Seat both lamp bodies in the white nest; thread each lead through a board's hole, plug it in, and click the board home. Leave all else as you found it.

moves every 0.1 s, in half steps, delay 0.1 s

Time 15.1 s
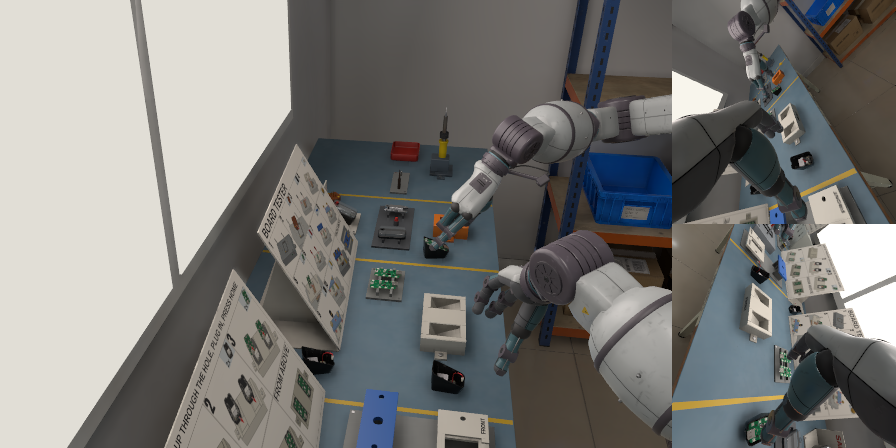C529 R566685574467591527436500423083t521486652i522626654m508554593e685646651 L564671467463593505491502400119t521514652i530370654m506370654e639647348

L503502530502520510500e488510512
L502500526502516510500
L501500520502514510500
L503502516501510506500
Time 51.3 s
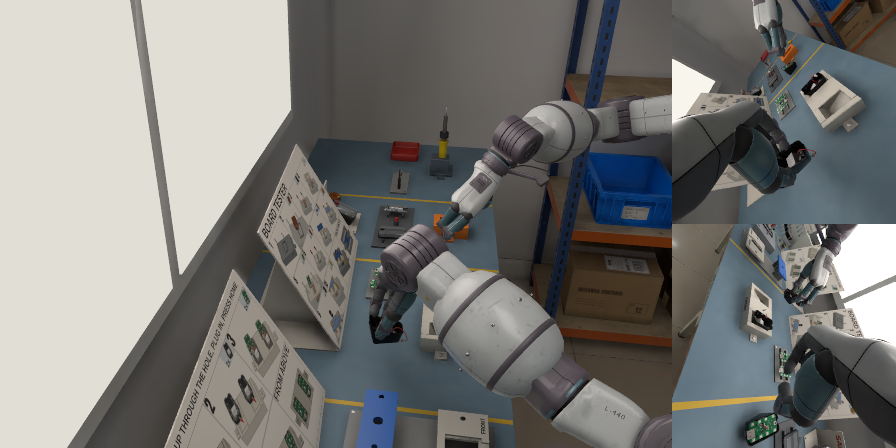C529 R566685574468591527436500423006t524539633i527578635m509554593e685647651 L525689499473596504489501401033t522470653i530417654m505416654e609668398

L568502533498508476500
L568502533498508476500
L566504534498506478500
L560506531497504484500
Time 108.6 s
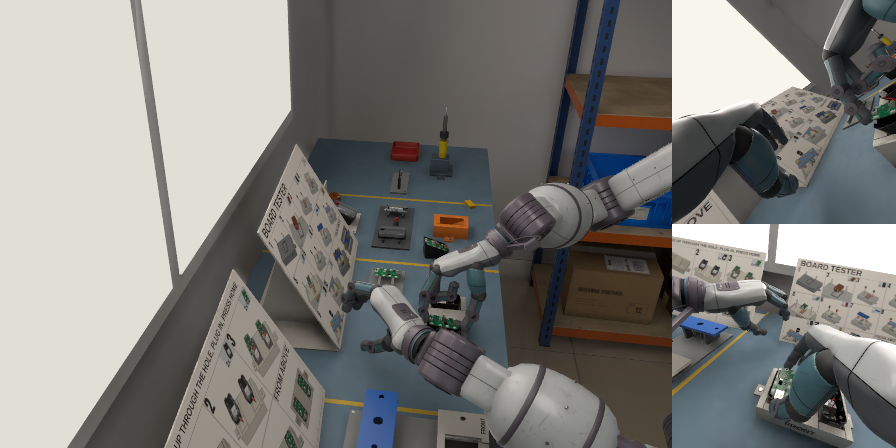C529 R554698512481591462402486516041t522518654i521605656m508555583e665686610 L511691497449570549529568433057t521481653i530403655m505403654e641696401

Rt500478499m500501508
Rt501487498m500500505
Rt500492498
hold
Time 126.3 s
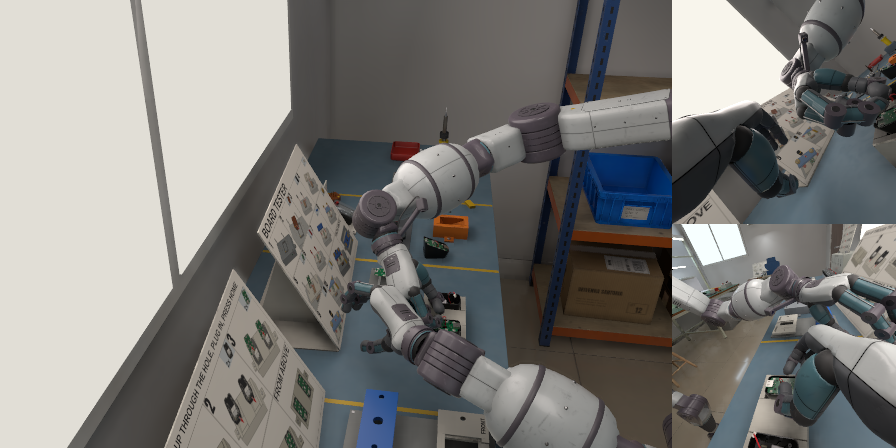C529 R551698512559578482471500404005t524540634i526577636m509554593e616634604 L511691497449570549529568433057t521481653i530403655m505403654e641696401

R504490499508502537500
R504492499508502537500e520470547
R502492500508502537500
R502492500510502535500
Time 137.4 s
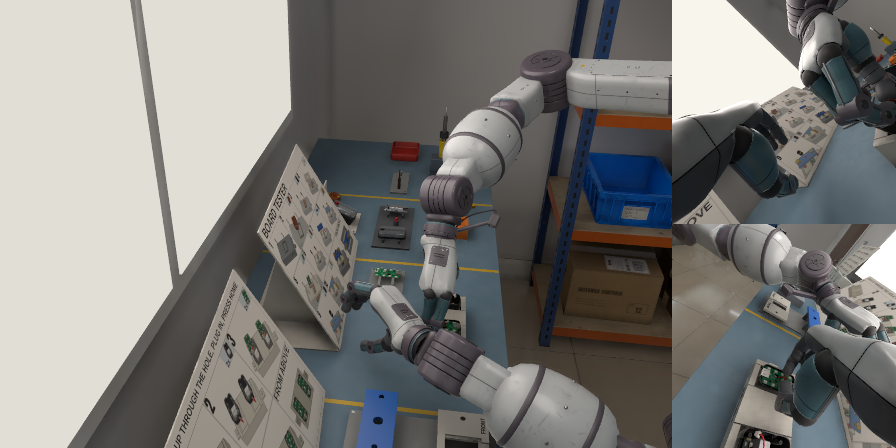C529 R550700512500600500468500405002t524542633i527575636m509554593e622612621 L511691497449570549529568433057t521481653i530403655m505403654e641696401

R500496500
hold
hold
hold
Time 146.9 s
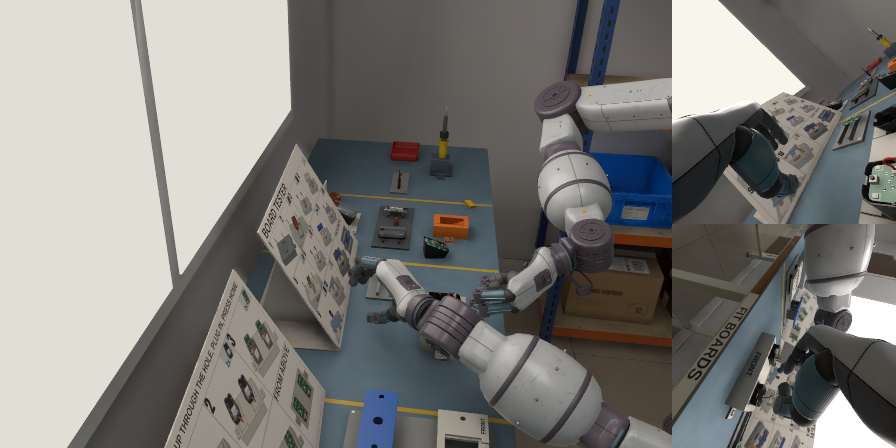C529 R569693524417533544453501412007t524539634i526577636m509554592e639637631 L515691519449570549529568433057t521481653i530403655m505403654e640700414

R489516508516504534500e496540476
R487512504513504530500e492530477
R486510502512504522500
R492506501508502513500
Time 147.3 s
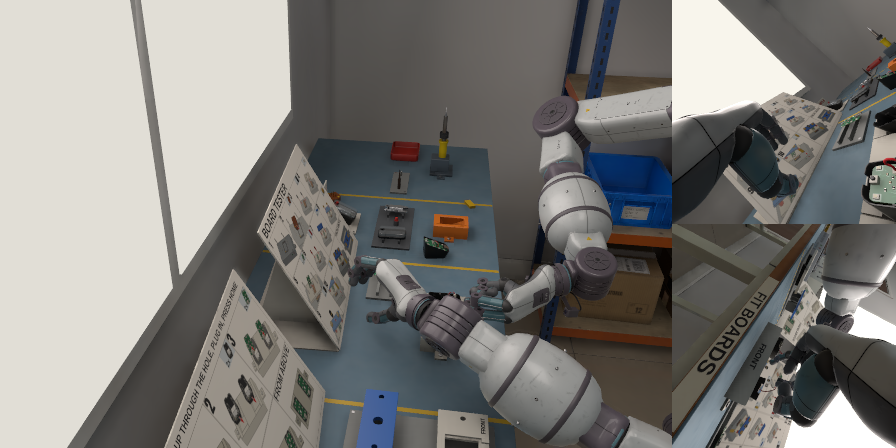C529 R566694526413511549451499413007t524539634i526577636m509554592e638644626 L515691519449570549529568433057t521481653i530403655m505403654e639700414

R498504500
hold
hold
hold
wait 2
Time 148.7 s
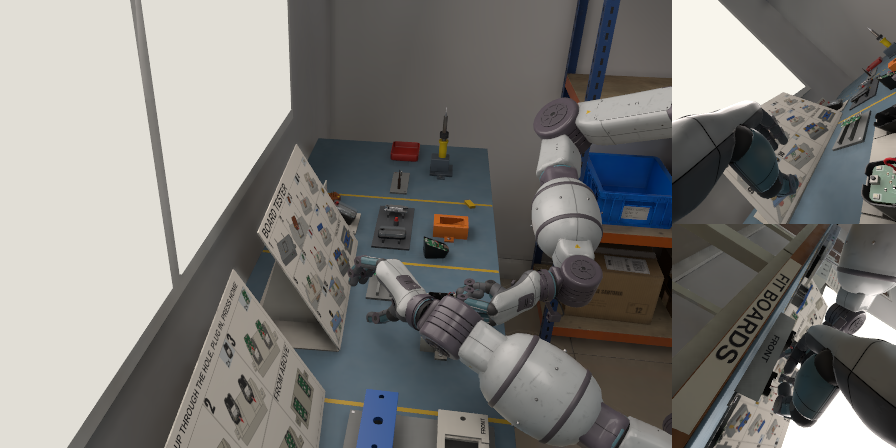C529 R560697530413509549451500413007t524539634i526577636m509554592e639643627 L515691519449570549529568433057t521481653i530403655m505403654e640700414

R500500500
hold
Rt500502500i500498500
Rt500505500i501495500
Ri501495500
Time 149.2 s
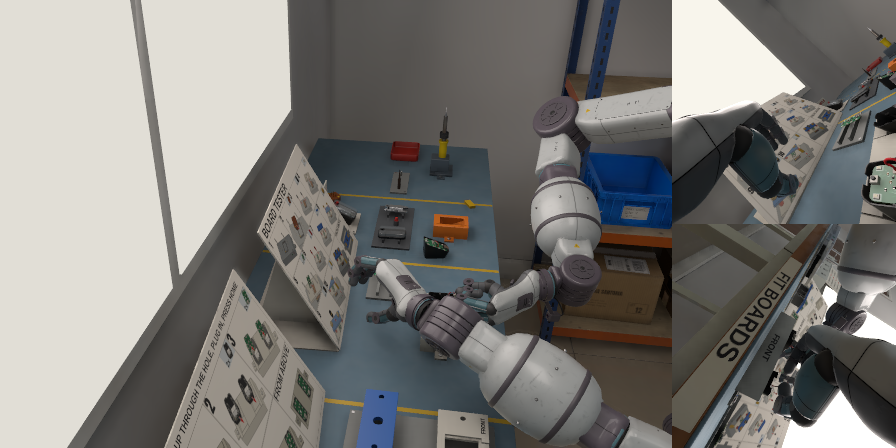C529 R560697530413509549451500413005t524540634i526576636m509554592e638643627 L515691519449570549529568433057t521481653i530403655m505403654e640700414

Rt500504500i501495500
Rt500503500i501495500
Rt500503500i500495500
Rt500504500i500495500
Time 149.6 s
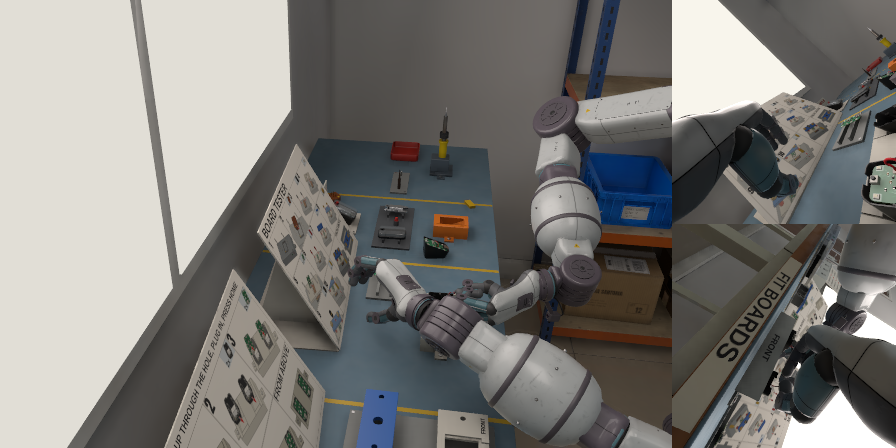C529 R560697530413509549451500413000t524545634i528569636m509554592e638643627 L515691519449570549529568433057t521481653i530403655m505403654e640700414

Rt500504500
Rt500505500
Rt500501499i500498499
Rt500502498i501496498m500500497
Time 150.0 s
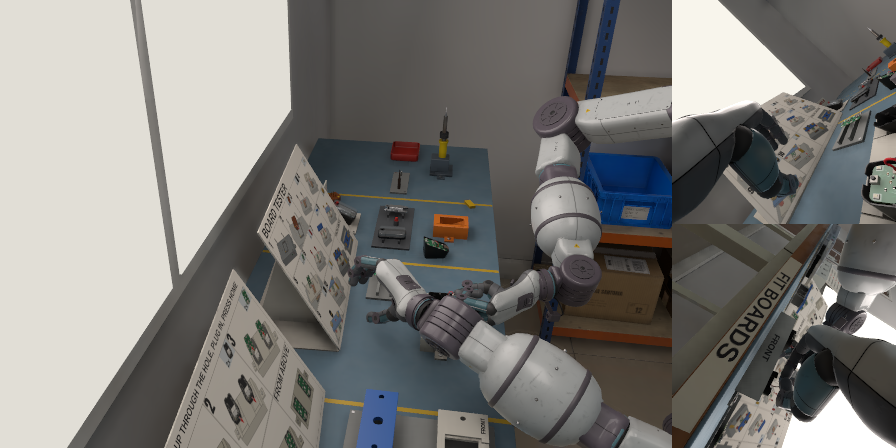C529 R560697530413509549451500413000t524548635i527567637m509554592e639643627 L515691519449570549529568433057t521481653i530403655m505403654e640700414

Rm500499496
Rt501503498i501496498m500500496
R500500500500500498500m500500496
R500498500496500490500
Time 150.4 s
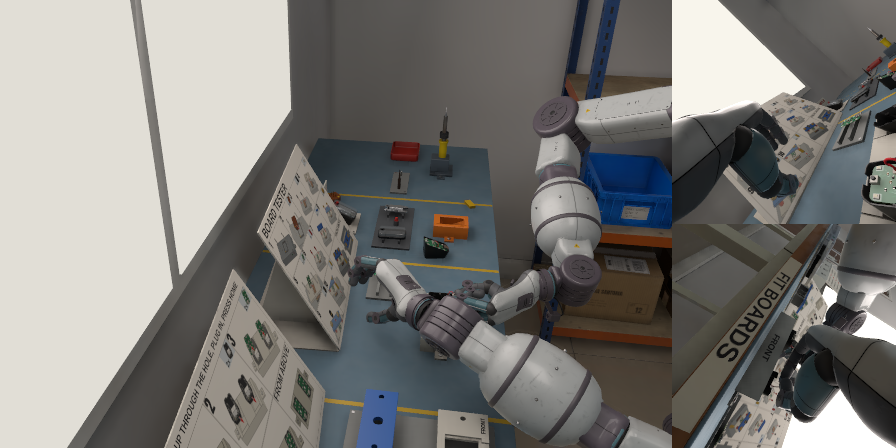C529 R560697530413509549451500413000t524547634i528566636m509554588e638643627 L515691519449570549529568433057t521481653i530403655m505403654e640700414

R500496500491500483500m500501497
R500494500486500476500
R500492502483500470500e501464520
R500490500480500467500e500456522
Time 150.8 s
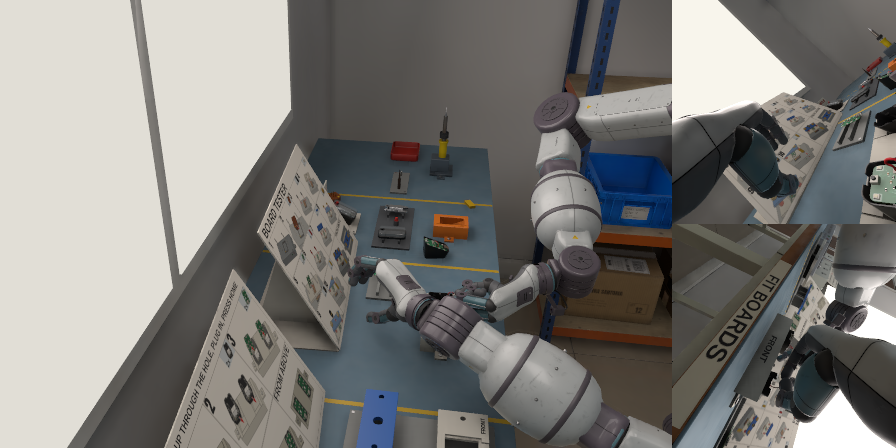C529 R561697530416524548450500413000t524547634i528566636m509555585e639638630 L515691519449570549529568433057t521481653i530403655m505403654e640700414

R498492500480500465500
R496492503482500464500
R496492503482498464500
R496492501480498465500e501450518
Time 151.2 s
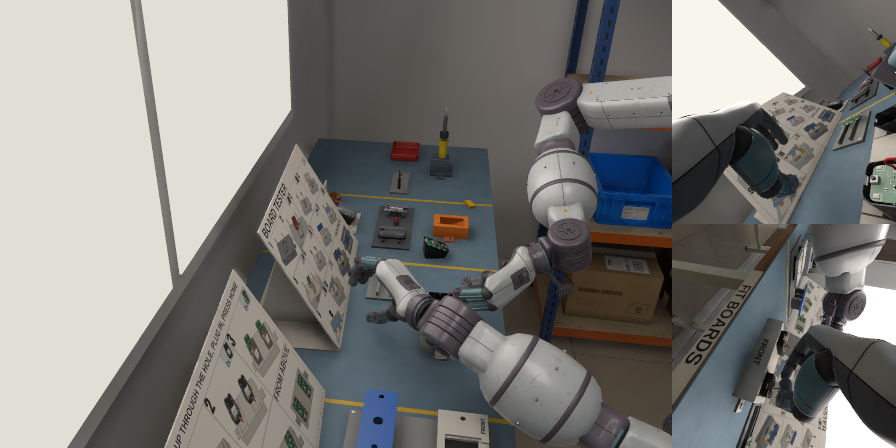C529 R561696530425549543450500413000t524547634i528566636m509555584e640629634 L515691519449570549529568433057t521481653i530403655m505403654e640700414

R496492503480500465500e499448516
R494492503480500465500e500450514
R494494503482500464500e500450512
R495494505482500464500
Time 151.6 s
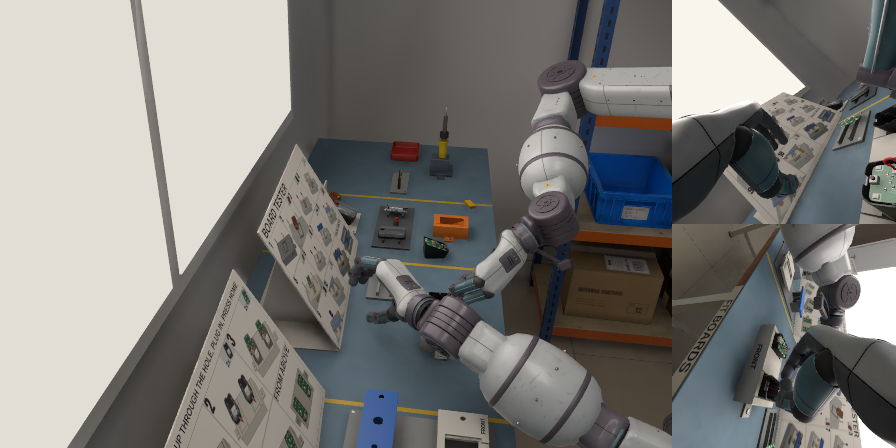C529 R561696529439572534451500413000t524547634i528566636m509555584e640619637 L515691519449570549529568433057t521481653i530403655m505403654e640700414

R495496505480500465500
R495496505480500465500
R493496505482500464500
R493496505482500464500e488442498
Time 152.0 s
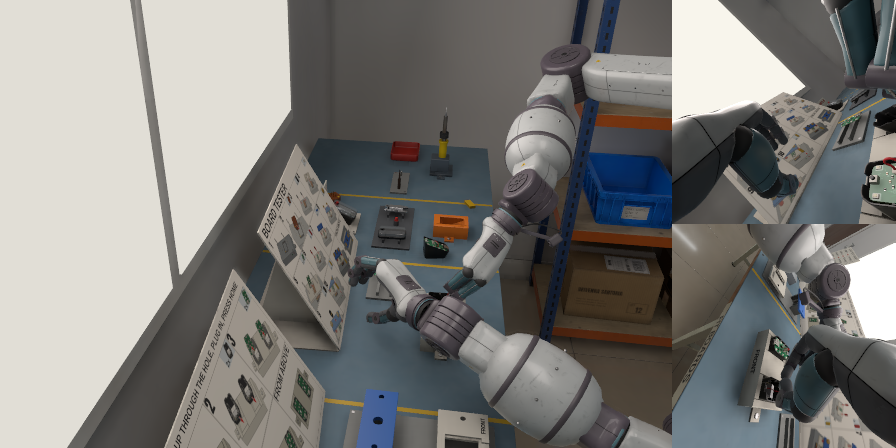C529 R561696530459588523451500413000t524547634i528566636m509555584e639610639 L515692519449570549529568433057t521481653i530403655m505403654e640700414

R492496503480500465500
R492496503480500465500
R493496505482500464500
R491498508482500464500
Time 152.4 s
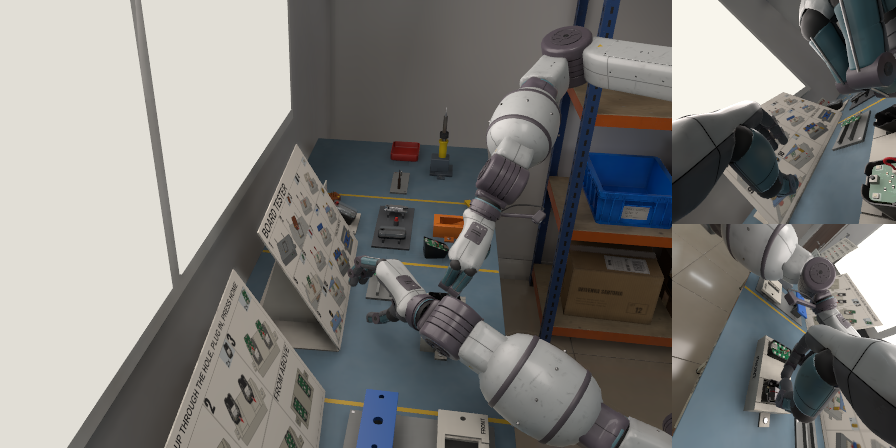C529 R561695530482598510451500413000t524547634i528566636m509555584e636599637 L515691519449570549529568433057t521481653i530403655m505403654e639700414

R491500508482500464500
R491502506482500464500
R493504505482500462500
R493502505480500465500
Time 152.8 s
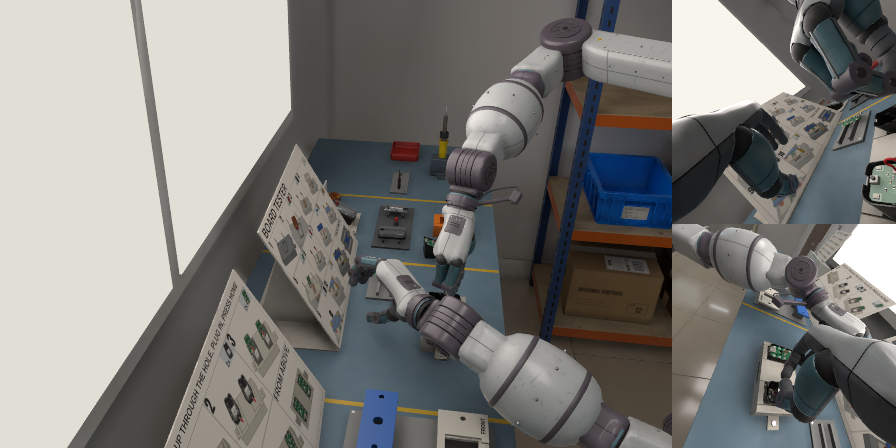C529 R560695530506600497451500413000t524547634i528566636m509555584e635601636 L515691519449570549529568433057t521481653i530403655m505403654e640700414

R495500505480500465500
R495502505480500465500
R494502503480500465500
R495504505482500464500e484540478
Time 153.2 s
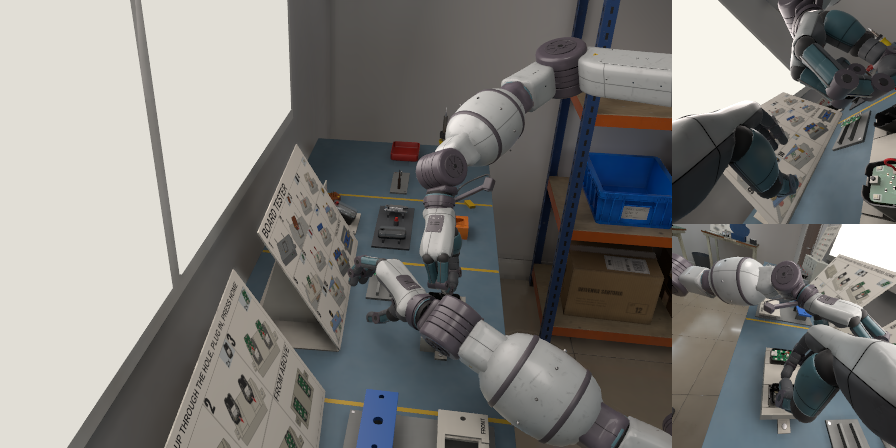C529 R559694531531594482451500413000t524547634i528566636m509555584e634612634 L515691519449570549529568433057t521481653i530403655m505403654e639700414

R494504503482500464500
R492504503482500466500
R495506505482500466500
R495504505482500464500
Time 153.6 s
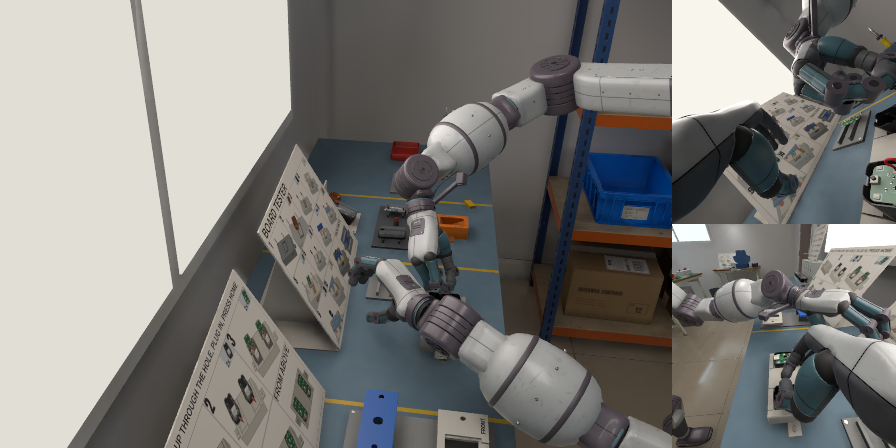C529 R559694531552580470451500413000t524547634i528566636m509555584e630621628 L515692519449570549529568433057t521481653i530403655m505403654e640700414

R495506505482500464500
R494506503482500464500e490564463
R494506503482500466500e497580460
R497508505482500464500e499584456
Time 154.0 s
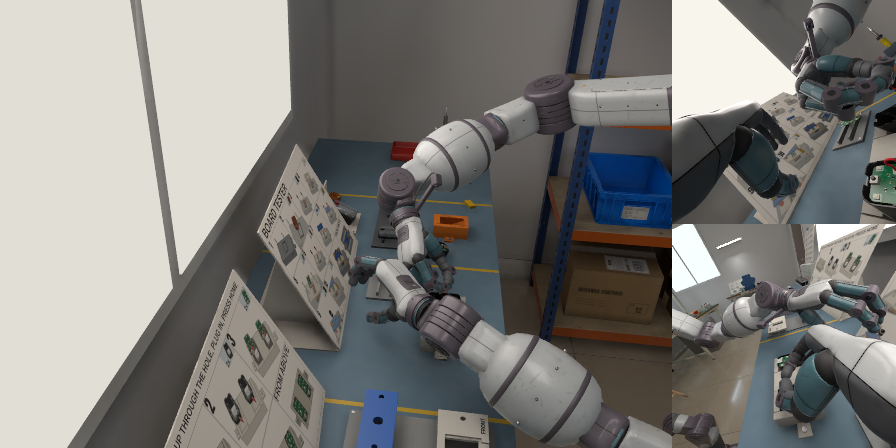C529 R558694532569560460451500413000t524547634i528566636m509555584e628634621 L515691519449570549529568433057t521481653i530403655m505403654e640700414

R496506503482500466500e498578454
R498508502485500470500e499568458
R498506500488500478500e500552464
R500504500494500487500
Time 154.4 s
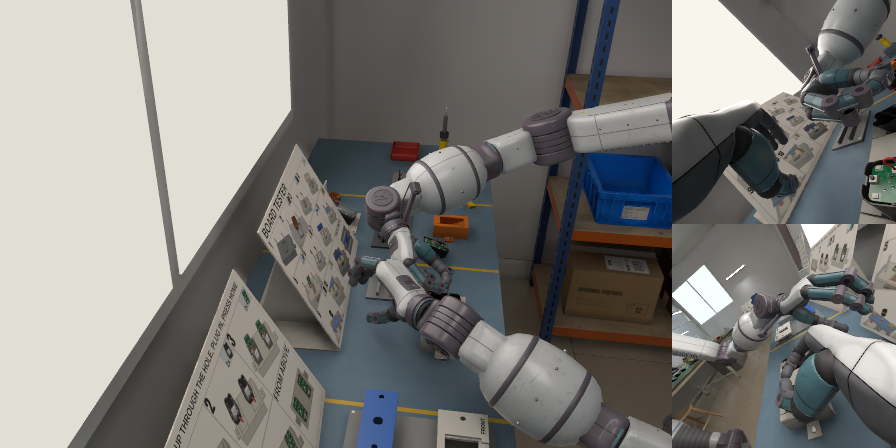C529 R558694532580538454450500413000t524547634i528566636m509555584e628648613 L515692519449570549529568433057t521481653i530403655m505403654e639700414

hold
hold
hold
Ri500497498
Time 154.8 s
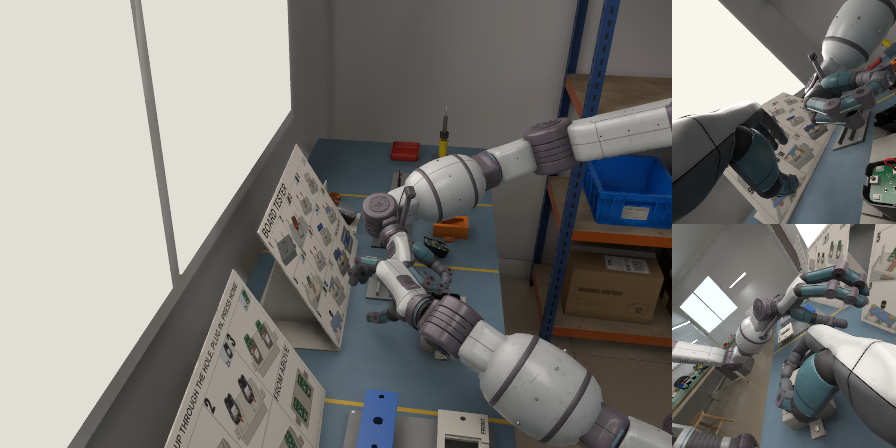C529 R558694532581535453450500413000t524547634i528566636m509555584e628649612 L515691519449570549529568433057t521481653i530403655m505403654e640700414

Rt500501500i500499500
Rt500499500i500501500
hold
Rt500498500i500502500
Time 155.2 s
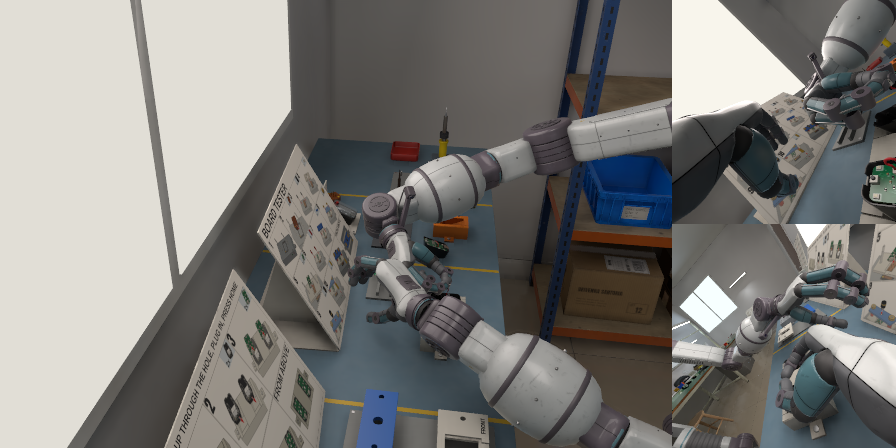C529 R558694532581535453450500413000t524546634i528567636m509555584e628649612 L515691519449570549529568433057t521481653i530403655m505403654e640700414

Rt500496500i499506500m500499504
Rt500493499i499509499m500499506
Rt500491500i499510499m500500506
Rt500490500i499510499m500500504
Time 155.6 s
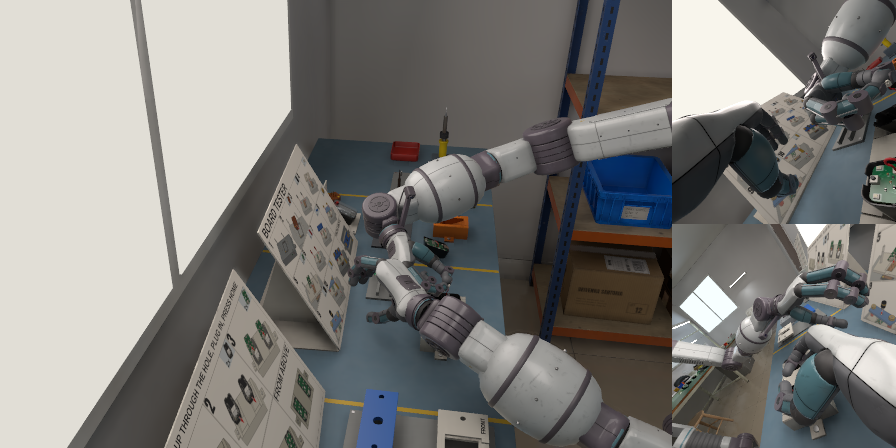C529 R558694532581535453450500413005t524539633i527576635m509554590e628649612 L515691519449570549529568433057t521481653i530403655m505403654e640700414

Rt500490500i499510500
Rt500490499i498511500
Rt499489503i498511500m499500501
Rt497488510i498510506
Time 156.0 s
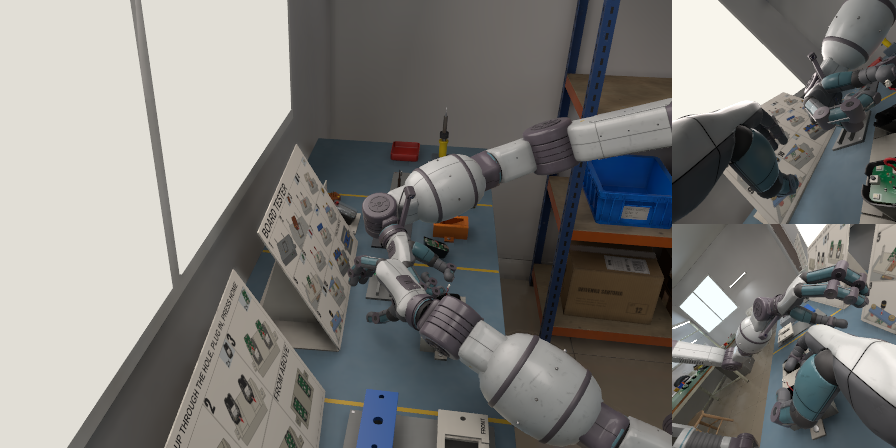C529 R558694532581535453450500413025t524526634i525589635m509554592e628649612 L515691519449570549529568433057t521481653i530403655m505403654e640700414

Rt496489514i497510511
Rt498491514i497510515
Rt502491510i498509513
Rt503489505i500505506
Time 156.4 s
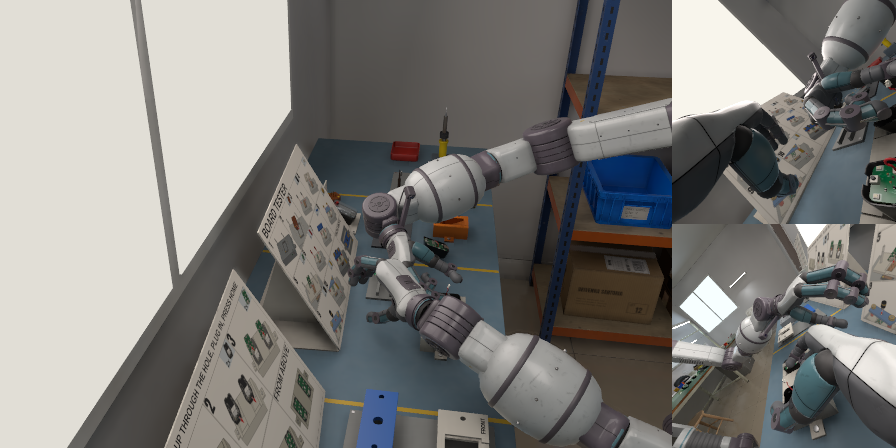C529 R558694532581535453450500413047t521512651i521604652m508554593e628649612 L515691519449570549529568433057t521481653i530403655m505403654e640700414

Ri500506502
Rt502497500
hold
Rt498500500
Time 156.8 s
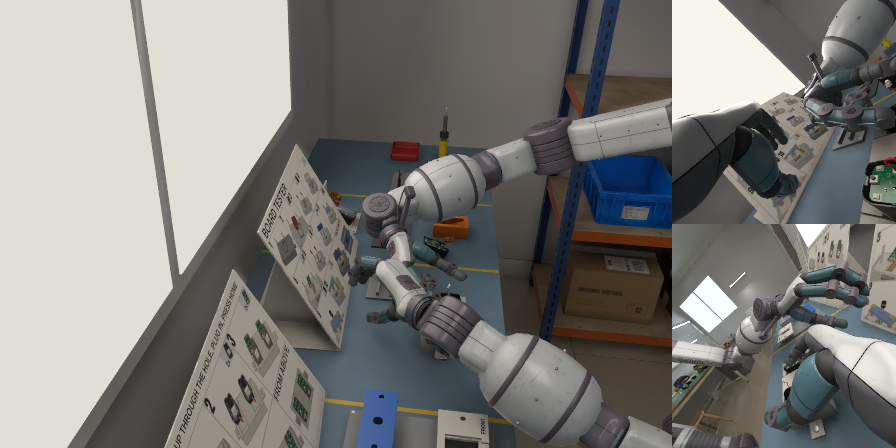C529 R558694532581535453450500413056t524506653i521610654m508554593e628649612 L515691519449570549529568433057t521481653i530403655m505403654e640700414

Rt497500500
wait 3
R500492500
R498484502
R497474505502502500500
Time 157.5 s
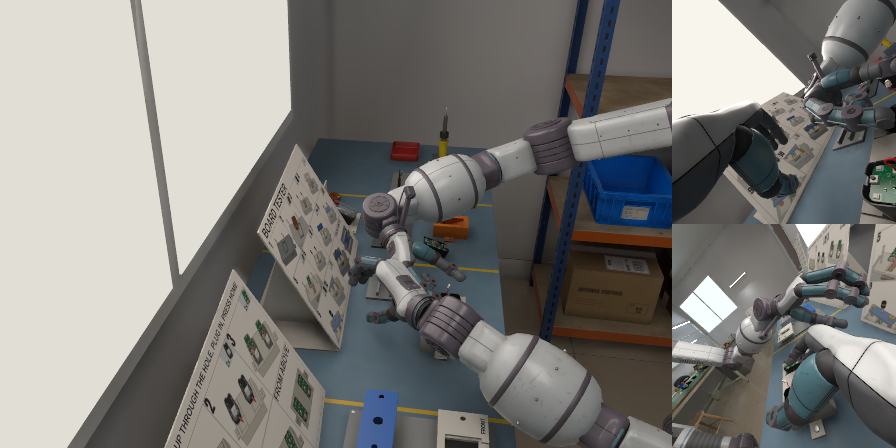C529 R558693532581535453450500413056t522505653i521610654m508554593e628648612 L515692519449570549529568433057t521481653i530403655m505403654e640700414

R494470511504508501500
R487474522511518506500
R483484535515526508500
R480490540518530509500
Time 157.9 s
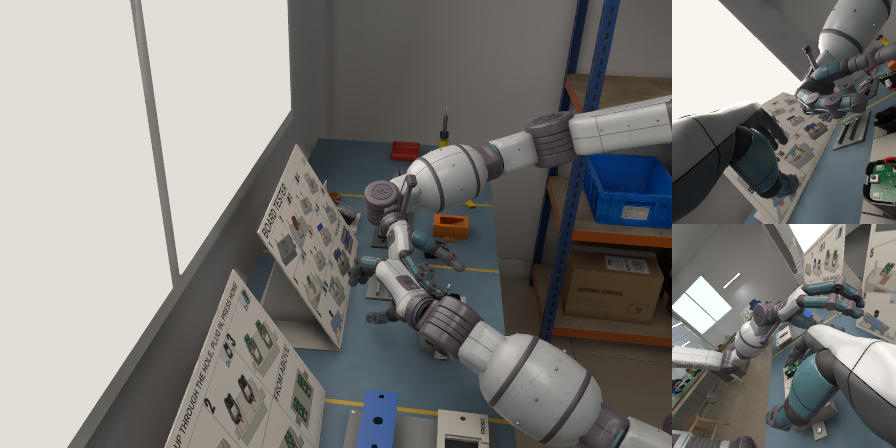C529 R556688535577539449443504418056t522505653i521610654m508554593e632644620 L515692519449570549529568433057t521481653i530403655m505403654e640700414

R478492538518532509500
R478490536520532509500e540464558
R480490536520530509500e540460556
R482490537518530511500e539462552
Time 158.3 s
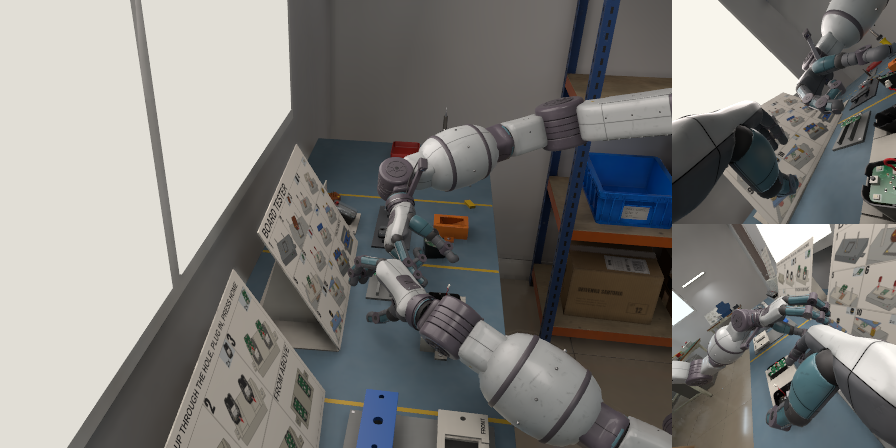C529 R551687543562551440426510433056t522505653i521610654m508554593e640637632 L515692519449570549529568433057t521481653i530403655m505403654e639700414

R482494537520530511500
R480494538520532511500
R479498534520530509500
R481500533518530509500
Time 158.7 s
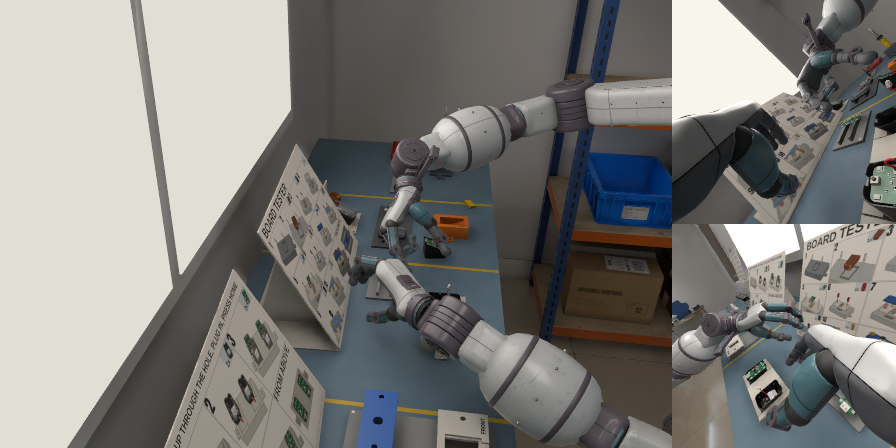C529 R546686550544563437413513452056t522505653i521610654m508554593e648630641 L515691519449570549529568433057t521481653i530403655m505403654e640700414

R481502533518530511500
R481506535520532511500
R481508533520530509500e518454523
R481512532520530509500
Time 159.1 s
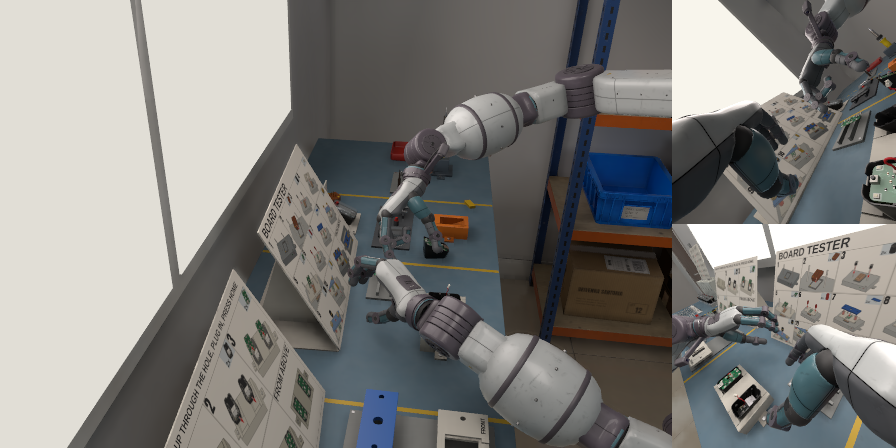C529 R542687558526574438404512474056t521505653i521610654m508554593e653622646 L515691519449570549529568433057t521481653i530403655m505403654e640700414

R479516532520530511500
R481518532520530511500
R481518532520530509500
R481518532520530509500
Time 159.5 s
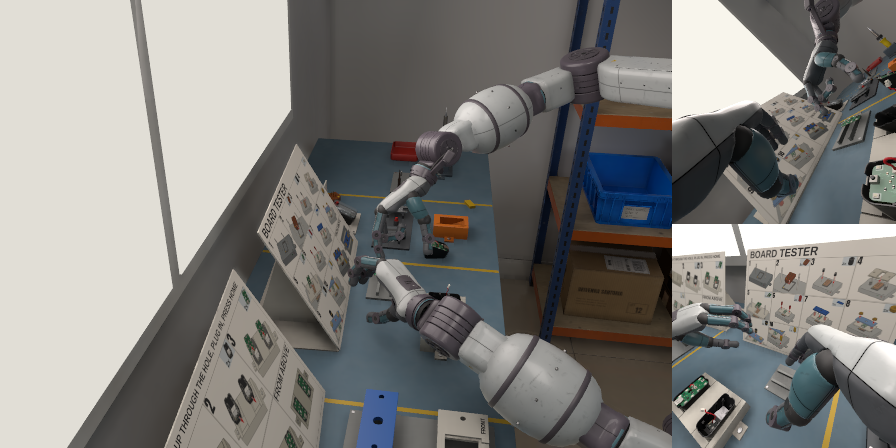C529 R537691565508583445400508497056t521505653i521610654m508554593e655614649 L515692519449570549529568433057t521481653i530403655m505403654e640700414

R481520530520530509500
R484516525518526509500e500500500
R487514518515520508500e498506498
R491508510509512505500
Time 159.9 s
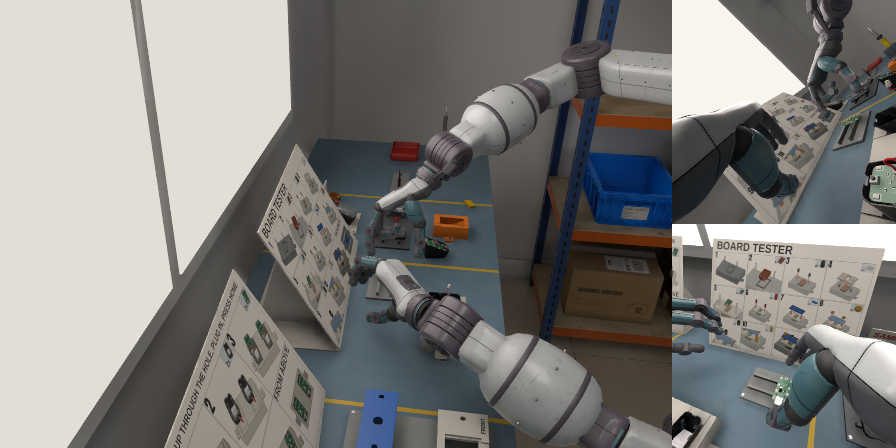C529 R533695571494589455401502517056t521505653i521610654m508554593e655614649 L515692519449570549529568433057t521481653i530403655m505403654e639700414

R497506505
hold
hold
hold
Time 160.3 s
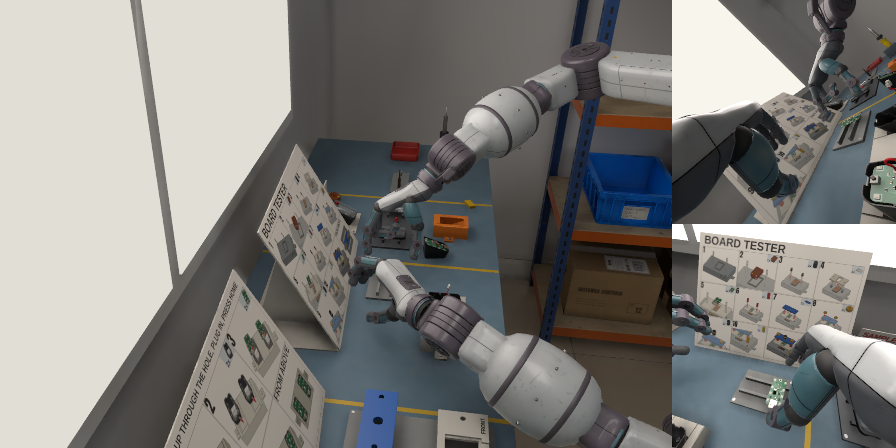C529 R532695572491590458402500520058t521505653i521611655m508554593e655614649 L515691519449570549529568433057t521481653i530403655m505403654e639700414

Rt500498501i500503501
Rt500492501i500509501
Rt500486500i501514499
Rt500485498i501514498
Rt500489498
Ri500504499
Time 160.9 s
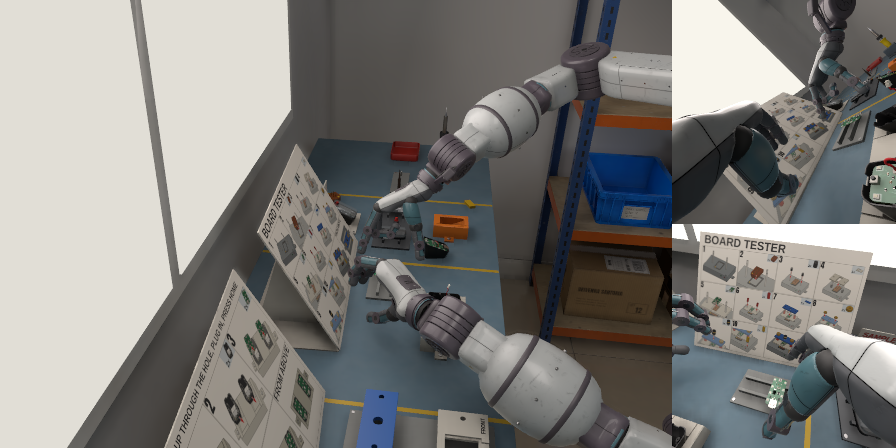C529 R532695572491590458402500520083t521488652i522629653m508554593e655614649 L515691519449570549529568433057t521481653i530403655m505403654e639700414

hold
hold
R499510496t500502500i500499500
R499520494t500505501i500496501
R497532492t500508502i500493502
